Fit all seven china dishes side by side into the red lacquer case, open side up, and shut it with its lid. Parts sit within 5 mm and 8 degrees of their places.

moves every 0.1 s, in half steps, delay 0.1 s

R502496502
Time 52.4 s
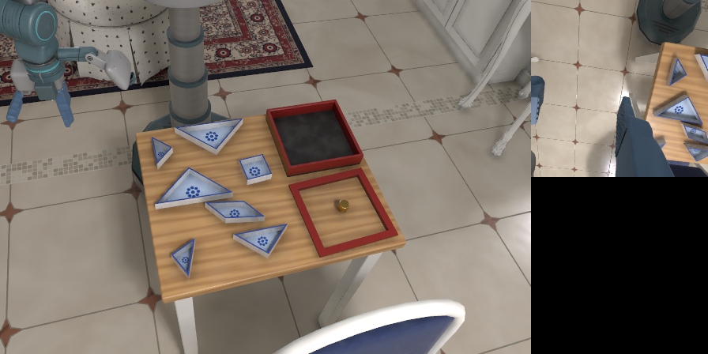C554 R406695418500600500599500513090e423549467

B503496500
B512487500
B521477500
B524474500
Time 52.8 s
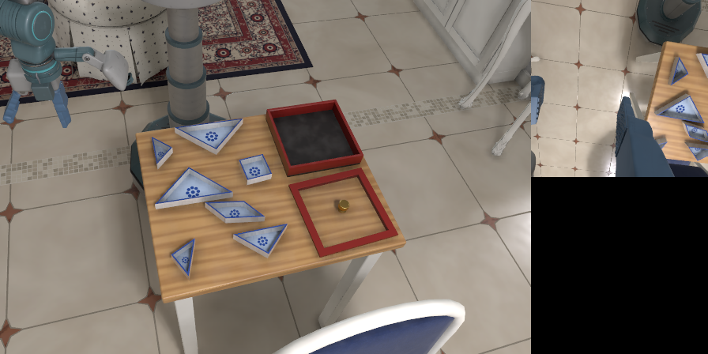C554 R403694414500600500599500513090e419550462

B519479500
hold
hold
hold
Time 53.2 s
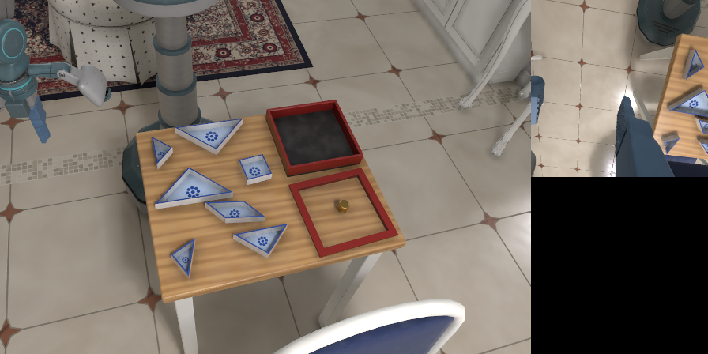C554 R398695408500600501599499513090e415549457

hold
hold
hold
hold
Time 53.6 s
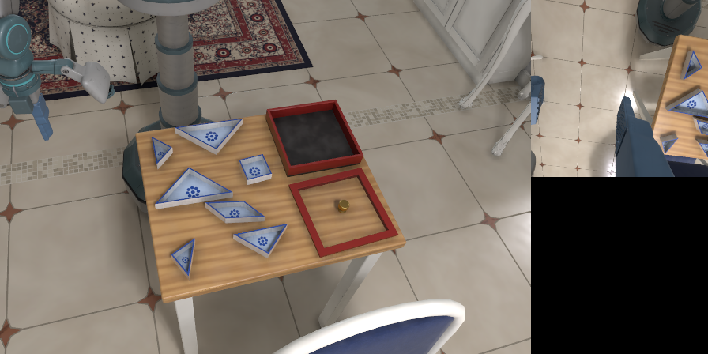C554 R398695407500600501599500513090e414549457

R503496504
hold
hold
R510488503500502500460
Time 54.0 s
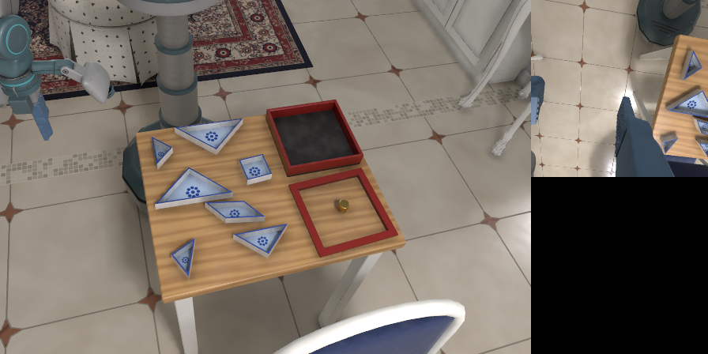C554 R398695408500600501599500513090e414549457

R522474505500506500460
R553446511500514500460
R583424516500524500460
R609408520500530500460
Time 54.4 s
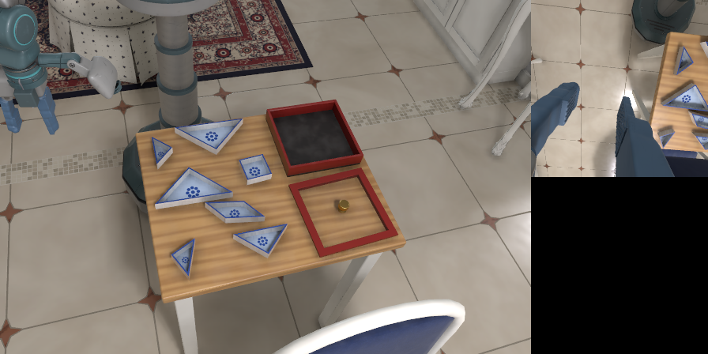C554 R407686409500600500600500504046e421540459

R621406521500534500467
R628406522500536500500
R628410522500538500500
R628426522500536498500
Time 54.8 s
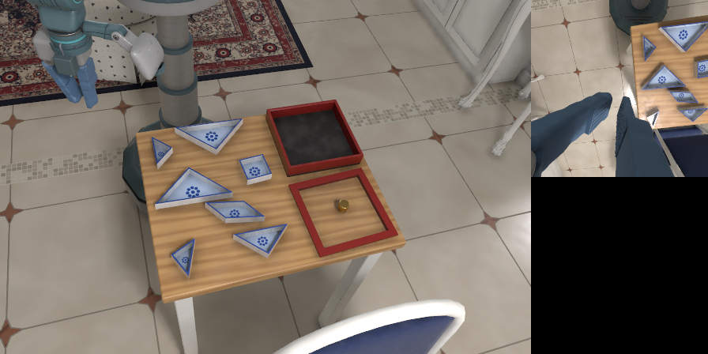C554 R431668413499600500598501479013e437523466

R627446522500536498500
R624472521501536498500
R619488520501534497500
R596498516501526497500
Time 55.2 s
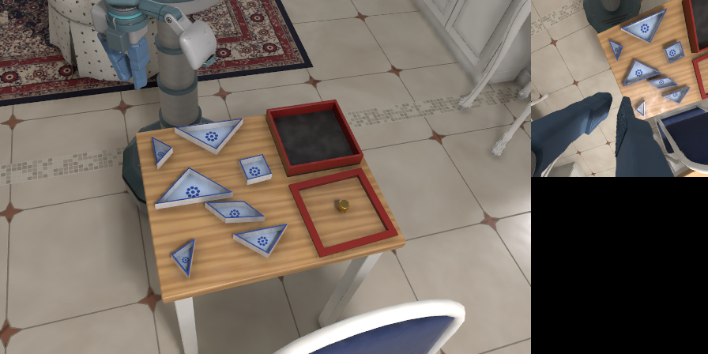C554 R456661417500600500590500456013e452517471

R567498514499518498500
R533498510500510500500
hold
hold
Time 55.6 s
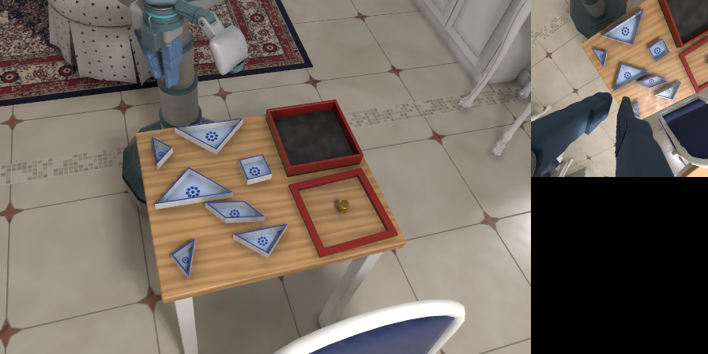C554 R465661419499600500585501448013e457516471

hold
hold
hold
R499496503
hold
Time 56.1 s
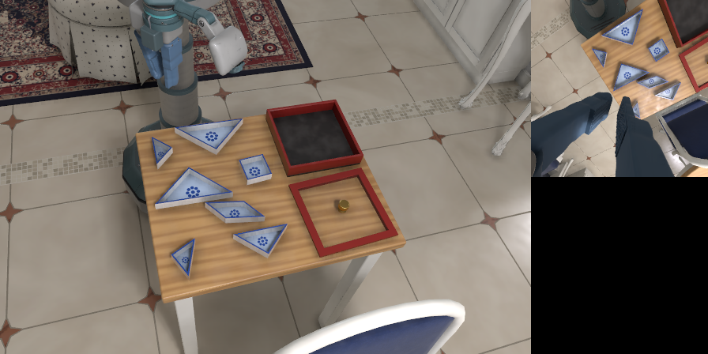C554 R465661418500600500586500448013e457516471

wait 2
R499498503
R499504503e501510497
R499512503e501520497
R499522503e501528497
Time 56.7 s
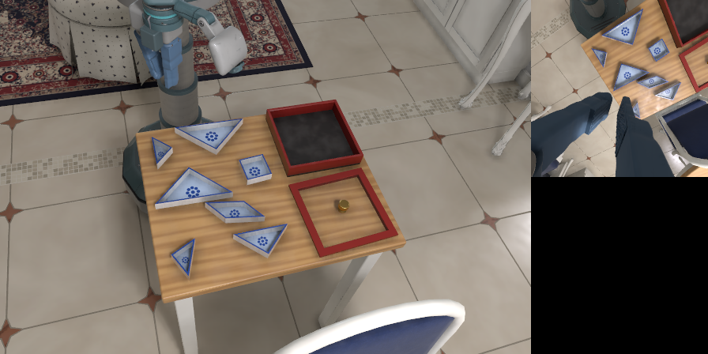C554 R465662419500600500586500448013e457518471

R499530503e501536497
R499538503e501544497
R499544503e500550496
R499550503e500554493
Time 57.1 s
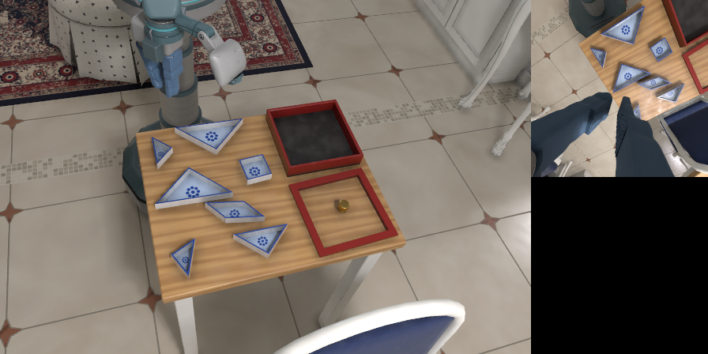C554 R465670419500600500586500448013e457525471

R501552502e500554493
R499550503e500554493
R499544503e500550496
R499540503e499548498
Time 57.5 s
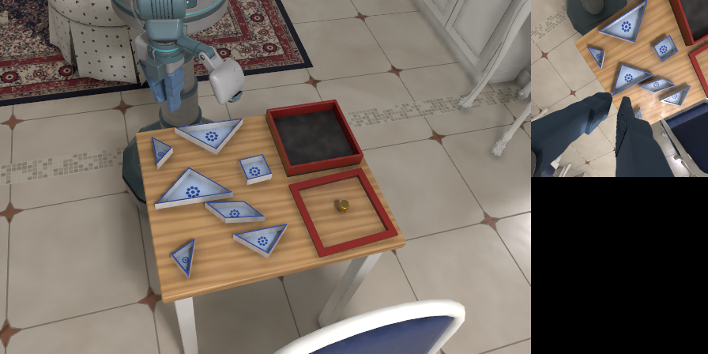C554 R465680419500600500586500448013e457535471

R499546503e500552496
R501544502e501550497
R499544503e500550496
R501540502e499546498
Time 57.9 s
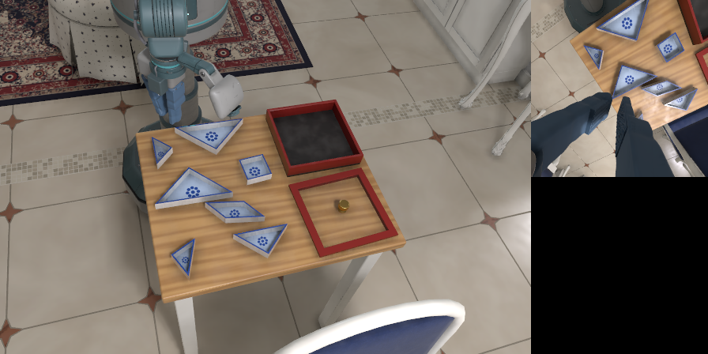C554 R465689418500600500586500448013e457545471

R499542503e500548496
R499542503e500548496
R499542503e500548496
R499540503e499546498
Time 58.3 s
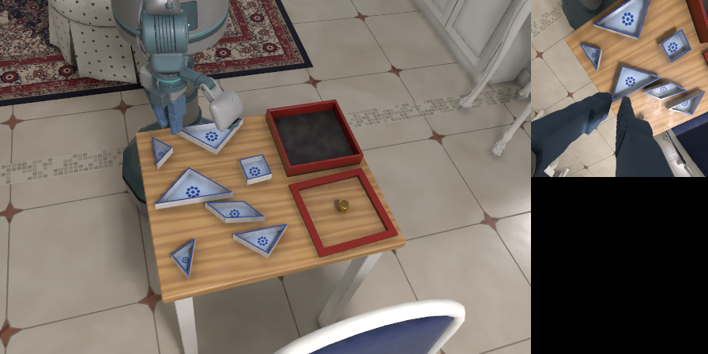C554 R465698419500600500586500448013e457553470

R501540502e499546498
R501538502e499546498
R498540501e499546498
R498542501e498548497
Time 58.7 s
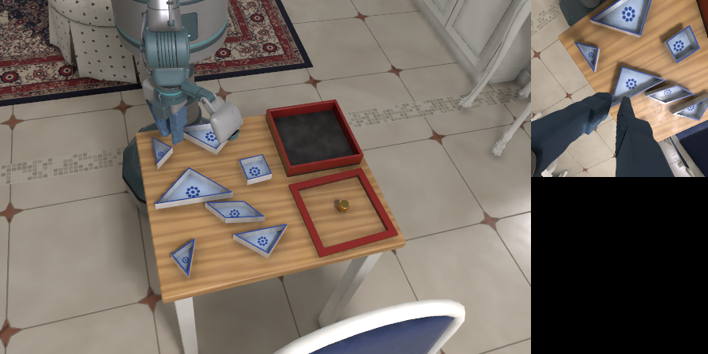C554 R465707419500600500586500448013e457562471

R499542503e500548496
R501540502e501546497
R499542503e501548497
R499544503e499550498
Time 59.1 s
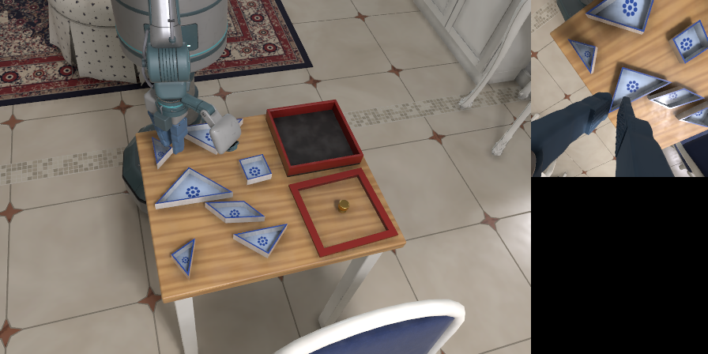C554 R465716419500600500586500448013e457571470

R499544503e499550498
R501544502e501550497
R501542502e501548497
R499544503e500548496
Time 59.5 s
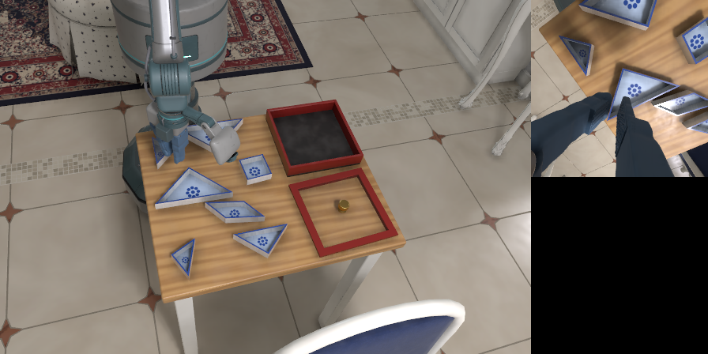C554 R465725419500600500586500448013e457580471

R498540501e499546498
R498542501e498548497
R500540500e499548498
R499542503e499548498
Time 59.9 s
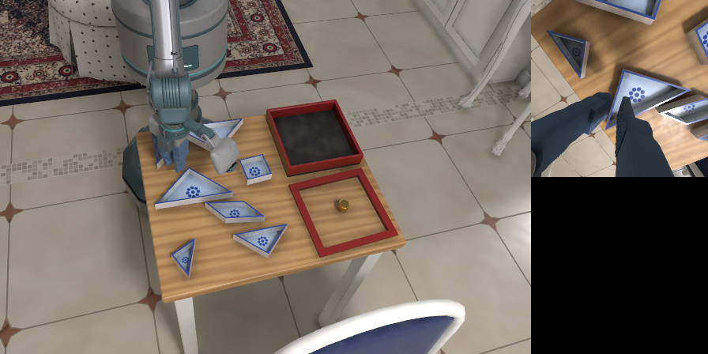C554 R465734419500600500586500448013e457589471

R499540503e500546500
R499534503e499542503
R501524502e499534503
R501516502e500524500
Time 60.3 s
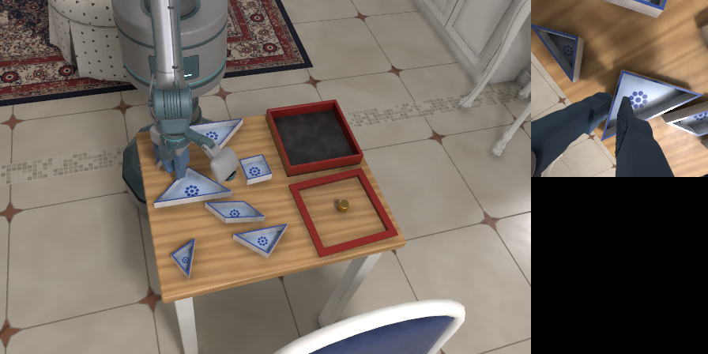C554 R465741419500600500586500448013e457597471

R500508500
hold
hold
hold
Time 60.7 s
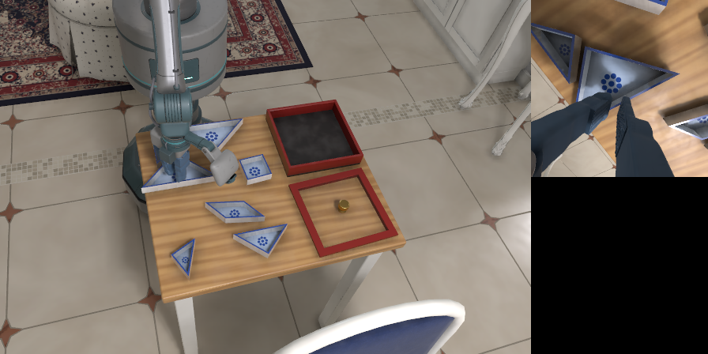C554 R465742418500600500586500448013e457598471

hold
R500498504499506498500
R500498507499514498500
R501498513500532500500
R503498519500552500500
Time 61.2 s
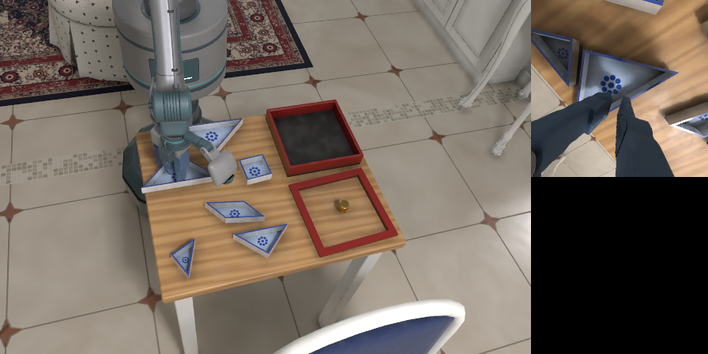C554 R465742420500600500580500440013e457598472

R507498525500570500500
R506498530500580500500
R507498532500584500500
R506498532500584500500
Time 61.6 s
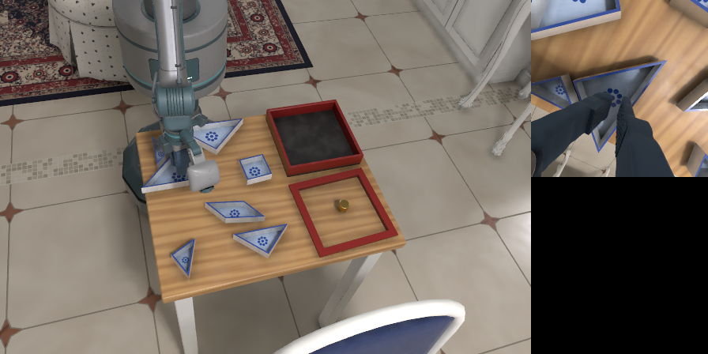C554 R466742425500600500538500408013e458596474

R507498531498584499500
R505500530498582500500
R505502531500582498500
R505504528502578498500
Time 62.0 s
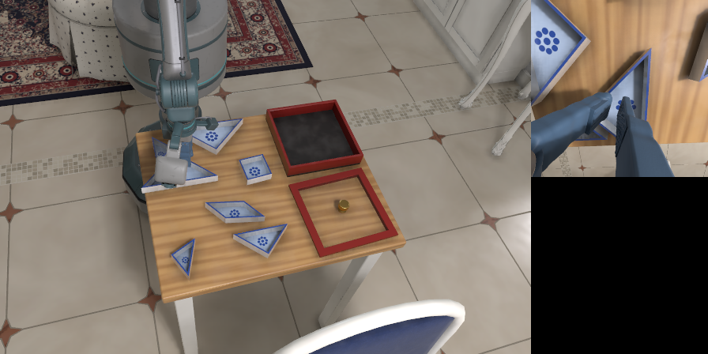C554 R467743431500600499482499402013e459594476

R504504524502562500500
R504502518500542500500
R500500511500522500500
hold
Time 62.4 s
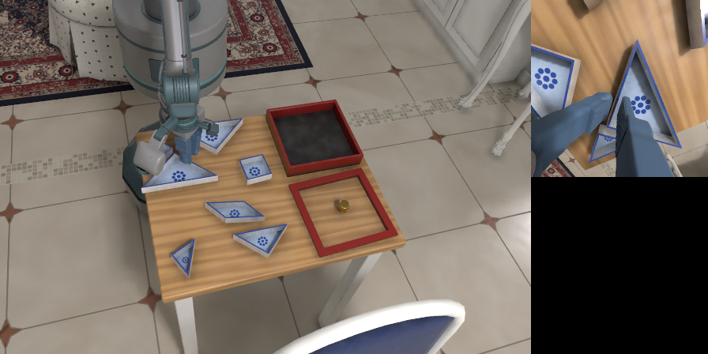C554 R468743434501600500450500413013e459593476

hold
hold
R501502502
R500506500501498502500
R500516500
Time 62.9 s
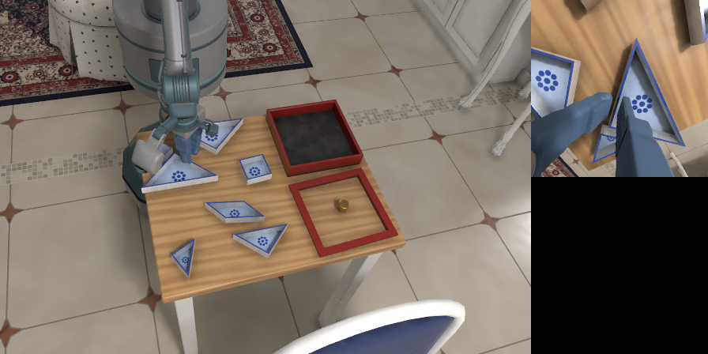C554 R468744434501600500450500413013e459594476

R498522501
R499526503
R499524503
R501520502
